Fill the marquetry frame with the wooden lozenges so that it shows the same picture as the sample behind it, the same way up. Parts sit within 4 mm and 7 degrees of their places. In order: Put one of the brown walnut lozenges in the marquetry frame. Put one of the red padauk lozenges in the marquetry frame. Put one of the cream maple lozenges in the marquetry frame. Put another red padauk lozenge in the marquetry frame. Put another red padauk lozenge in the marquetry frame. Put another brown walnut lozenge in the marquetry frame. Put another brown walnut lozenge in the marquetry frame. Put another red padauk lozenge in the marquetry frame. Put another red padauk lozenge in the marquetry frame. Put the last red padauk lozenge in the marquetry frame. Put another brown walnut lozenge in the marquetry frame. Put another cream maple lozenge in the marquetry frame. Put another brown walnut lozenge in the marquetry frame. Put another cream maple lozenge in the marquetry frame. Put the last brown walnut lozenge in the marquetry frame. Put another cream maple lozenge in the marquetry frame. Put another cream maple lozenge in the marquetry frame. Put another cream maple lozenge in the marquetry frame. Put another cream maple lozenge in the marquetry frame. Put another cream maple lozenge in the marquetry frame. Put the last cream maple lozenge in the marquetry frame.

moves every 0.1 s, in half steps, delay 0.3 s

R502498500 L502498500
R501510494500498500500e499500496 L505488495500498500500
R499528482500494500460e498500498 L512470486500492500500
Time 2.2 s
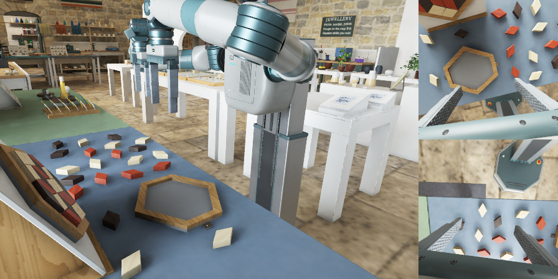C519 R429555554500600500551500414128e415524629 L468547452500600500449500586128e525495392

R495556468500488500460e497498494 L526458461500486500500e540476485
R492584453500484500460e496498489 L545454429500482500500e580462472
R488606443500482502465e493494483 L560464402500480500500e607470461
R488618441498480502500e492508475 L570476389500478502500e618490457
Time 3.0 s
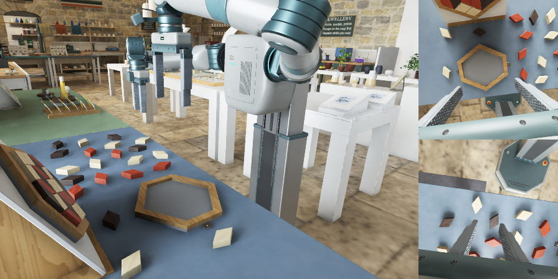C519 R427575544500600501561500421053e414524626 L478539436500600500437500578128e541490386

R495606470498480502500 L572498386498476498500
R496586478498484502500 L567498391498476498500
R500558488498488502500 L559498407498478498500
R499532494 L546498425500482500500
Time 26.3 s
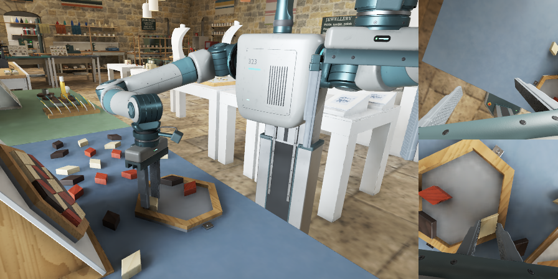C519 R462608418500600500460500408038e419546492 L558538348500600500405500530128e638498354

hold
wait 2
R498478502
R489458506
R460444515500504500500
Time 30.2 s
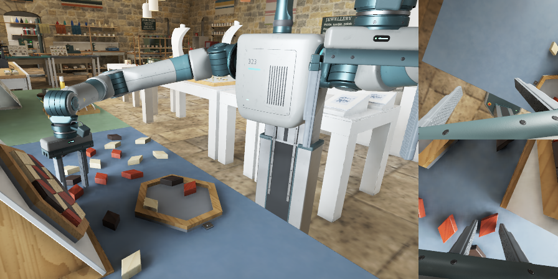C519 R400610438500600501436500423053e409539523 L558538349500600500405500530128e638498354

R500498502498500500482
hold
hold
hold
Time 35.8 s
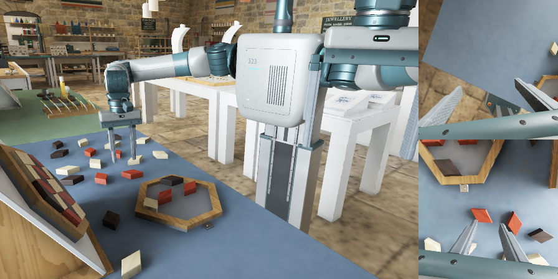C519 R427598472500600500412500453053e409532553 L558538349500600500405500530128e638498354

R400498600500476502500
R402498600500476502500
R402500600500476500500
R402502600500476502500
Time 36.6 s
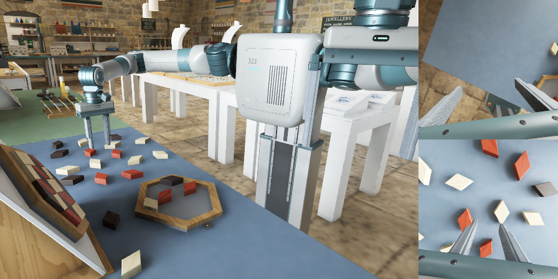C519 R394599505501600500428500431053e420523585 L558538349500600500405500530128e638498354

R452532551500482502500
R475524529
hold
hold
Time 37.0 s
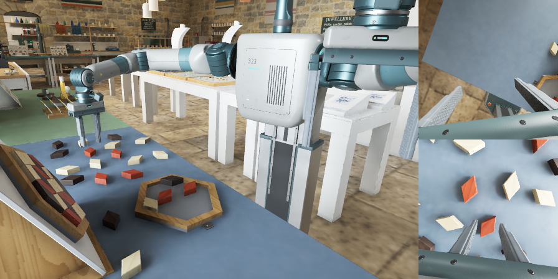C519 R380602518501600499438500422053e423521591 L558538349500600500405500530128e638498354

hold
hold
hold
hold
R502498500
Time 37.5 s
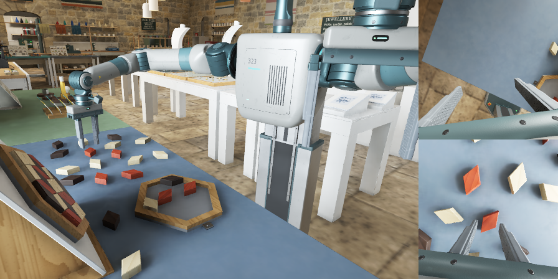C519 R378605521500600500440500420053e424521591 L558538349500600500405500530128e638498354

R502498498
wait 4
R504518499
R503534495500502500500
R503536495
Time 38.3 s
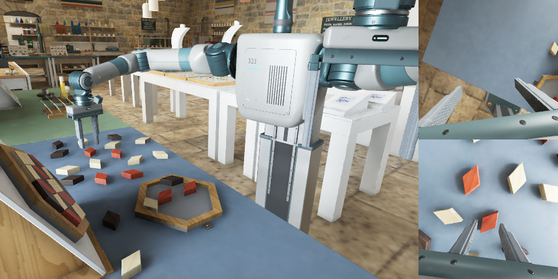C519 R377605521500600500440500420053e423521591 L558538349500600500405500530128e638498354

R501524496500502500500
hold
hold
hold
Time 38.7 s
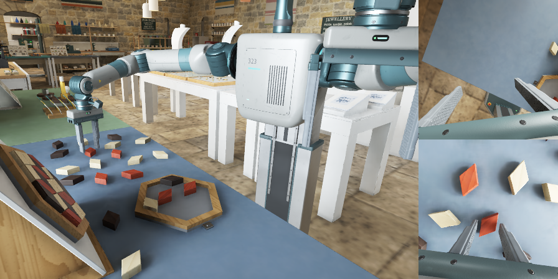C519 R378609520500600500440500420053e423522590 L558538349500600500405500530128e638498354

R502498502500500500482
hold
hold
hold
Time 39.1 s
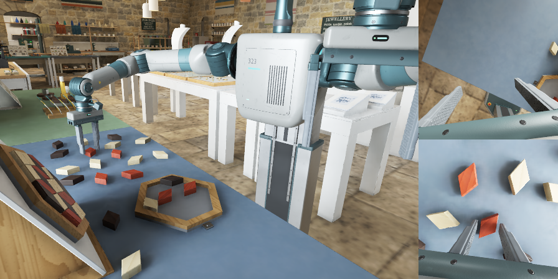C519 R378611520500600500439500420053e423523590 L558538349500600500405500530128e638498354

R502494500
R504474499
R509452494500502500500
R530430475500510500500
R558424449500518500500
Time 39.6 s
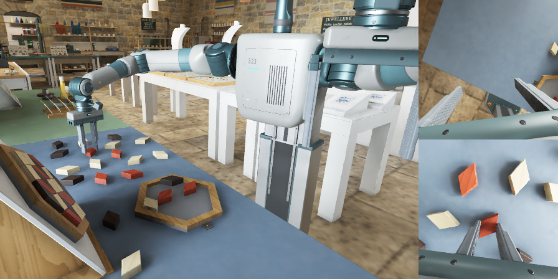C519 R378611520500600500439500420038e423523590 L558538349500600500405500530128e638498354

R582438425500524500500
R600460412500528500500e477504463
R607480404500528498500
R609490402500528498500
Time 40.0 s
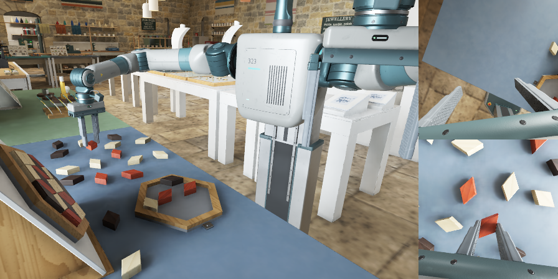C519 R381602516500600500436500423038e423521590 L558538349500600500405500530128e638498354

R611496402500528498500
R611498402500528498500
R611498402500530500500
R613498401500530500500e463528401
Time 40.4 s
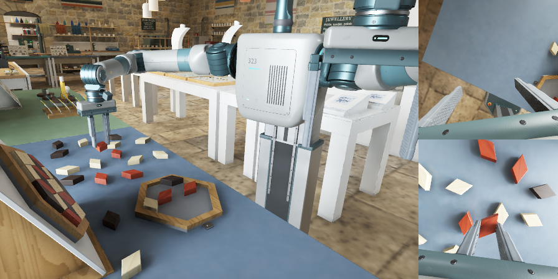C519 R400597499500600500423500436038e419522584 L558538349500600500405500530128e638498354

R613498401500530500500
R611498402500528498500
R611498402500528498500
R611498402498528498500
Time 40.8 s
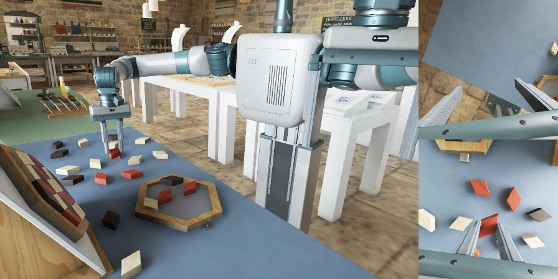C519 R418597483500600500414500450038e413527570 L558538349500600500405500530128e638498354

R611500400498528500500
R609502402498528500500
R606508407500530500500e504532355
R597514416500528500500
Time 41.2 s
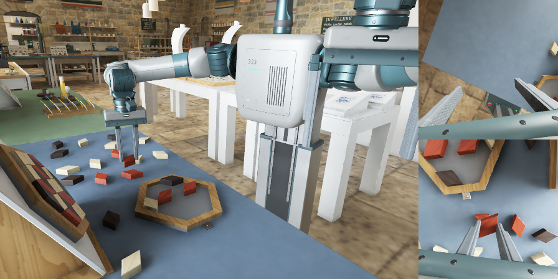C519 R436597466500600500407500464038e409533549 L558538349500600500405500530128e638498354

R578522432500526498500
R559526451498520498500
R534522472498514498500
hold
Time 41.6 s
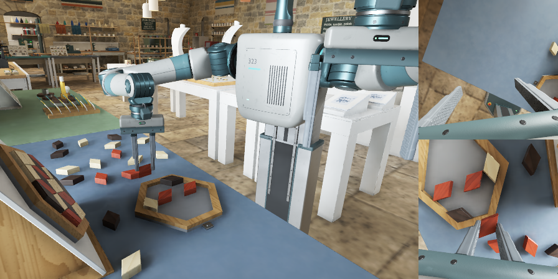C519 R453598451500600501402500480038e409538526 L558538348500600500405500530128e638498354

hold
hold
hold
hold
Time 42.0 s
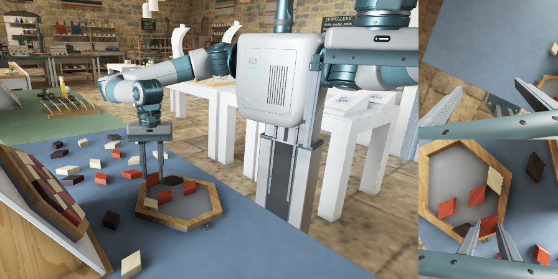C519 R459602446500600500401500487038e411542516 L558538349500600500405500530128e638498354

hold
R499498504500500502500
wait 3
R500504502
R500510502
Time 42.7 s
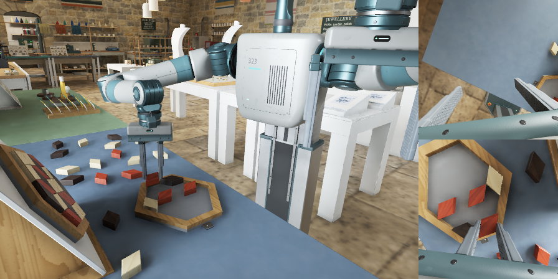C519 R458602446500600500401500487038e411542516 L558538349500600500405500530128e638498354

R501522504
R500528502
R498532502
R500528502
R500520502
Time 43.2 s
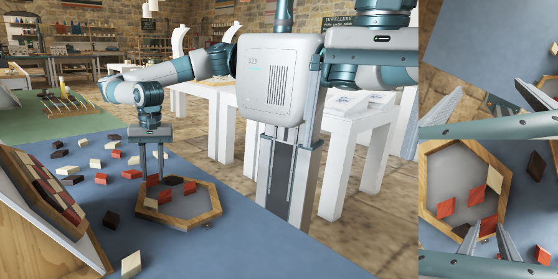C519 R459604446500600500401500487038e411543516 L558538349500600500405500530128e638498354

R501510504500500500515
hold
hold
R500498502
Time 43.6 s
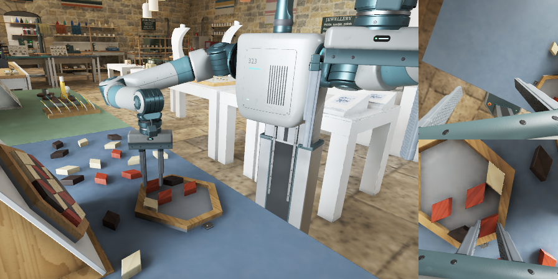C519 R458608446500600500401500487038e412546517 L558538349500600500405500530128e638498354

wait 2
R497476505
R490456510
R461442531500502500500
R430444555500504500500
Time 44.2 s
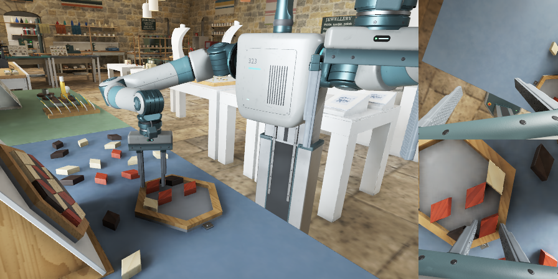C519 R458609446500600500401500487053e412546517 L558538349500600500405500530128e638498354

R403458575500508500500
R391474586500508500500
R386488591500510500500e496462633
R386494591500508500500
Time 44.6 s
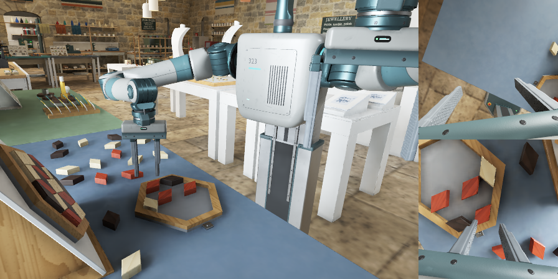C519 R453601450500600500401500488053e410541522 L558538348500600500405500530128e638498354

R386496591500508500500
R385498589500508500500
R386498591500510500500
R385498589500510500500
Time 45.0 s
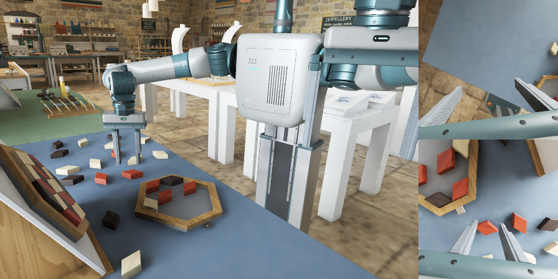C519 R435598464500600500400500493053e409535545 L558538349500600500405500530128e638498354

R384498591500510502500
R383498589500510502500
R386498591500508502500
R385498589500508502500
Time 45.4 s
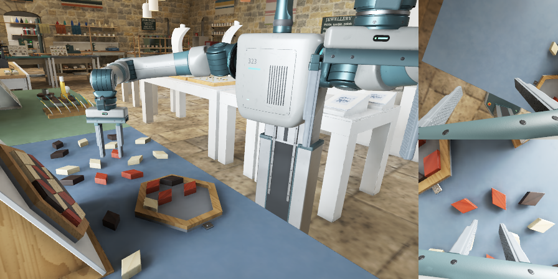C519 R416598478501600500400501498053e412530563 L558538349500600500405500530128e638498354

R386498591500508502500
R386498591500510502500
R386498591500510502500
R385498589500510502500
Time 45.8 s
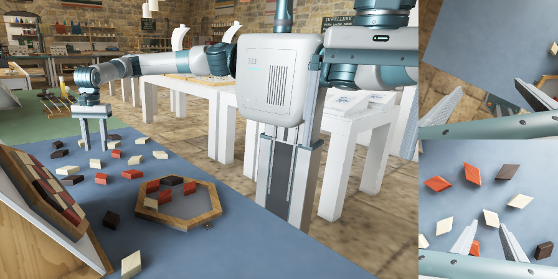C519 R394598494501600500400501504053e416526576 L558538349500600500405500530128e638498354

R385498589500508502500e504490510
R385498589500508502500e500492502
R385498589500508502500e494496491
R387498588500510502500
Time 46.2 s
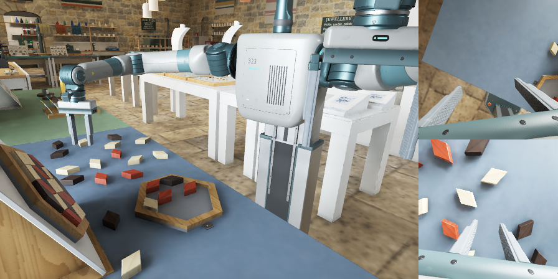C519 R375598509501600500400501509053e418524582 L558538349500600500405500530128e638498354

R387500588500510502500
R387504588500510502500
R393512583500508502500
R403520575503508504500
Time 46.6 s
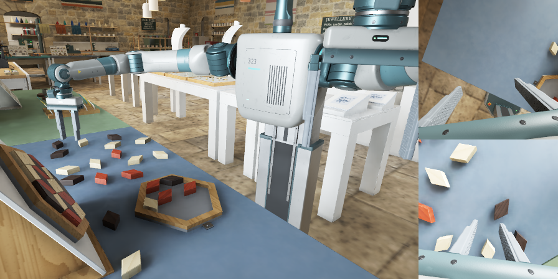C519 R356599523501600499401501514053e418523582 L558538349500600500405500530128e638498354

R425530558503508504500
R446532542
R470524524
R486512511
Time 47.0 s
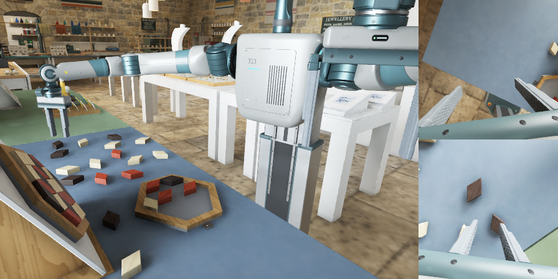C519 R338601537501600499402501519053e415525575 L558538349500600500405500530128e638498354

hold
hold
hold
hold
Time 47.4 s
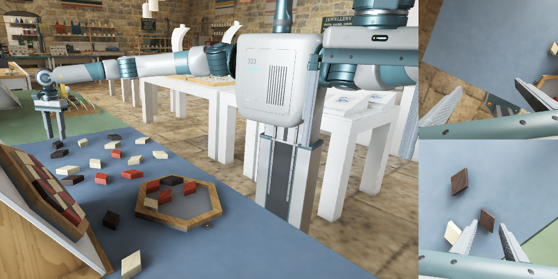C519 R332605541500600500402500521053e413528568 L558538349500600500405500530128e638498354

hold
R504496499
hold
R506496499
R504496499
hold
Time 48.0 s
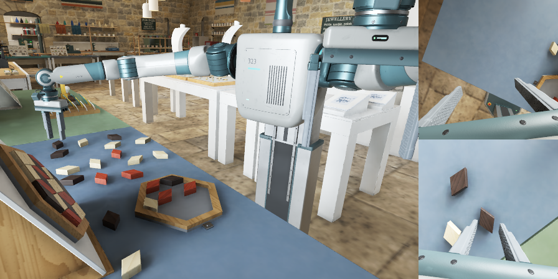C519 R332605541500600500402500521053e413528568 L558538349500600500405500530128e638498354

hold
R505498493500498500500
R506500489500496500500
R507514491500494500500
R505528495
R504530499
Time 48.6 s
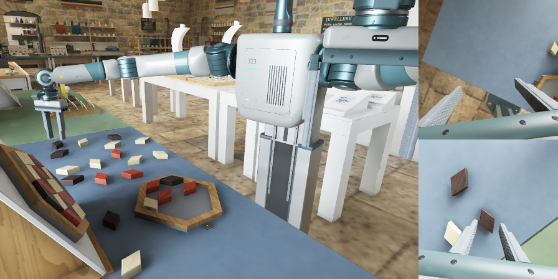C519 R333605541500600500402500521053e413528569 L558538349500600500405500530128e638498354

R502520500
hold
hold
hold
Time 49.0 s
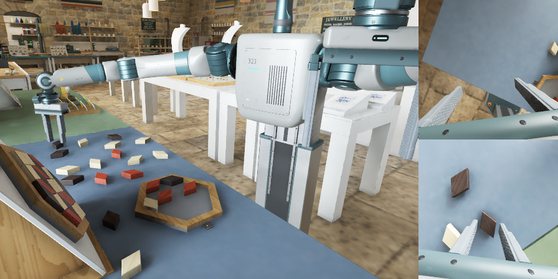C519 R333609539500600500402500518053e413530568 L558538349500600500405500530128e638498354

R504496499500500500482
hold
hold
hold
